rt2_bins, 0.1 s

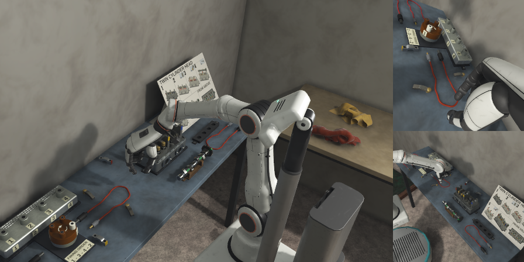R 574 55 977, -2 1 -100, 63 78 -1, 12, tips 21 42 177, 22 90 178, 9 61 106, -14 57 93, -30 55 85. Base. Camera -359 993 2146, 47 -66 -59, -77 -64 9

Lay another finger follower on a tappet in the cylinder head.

0 121 143 118 127 127 142 233 128 128 128 128 128 128 128 128 128 128 128 128 128 128 128 128 128 128
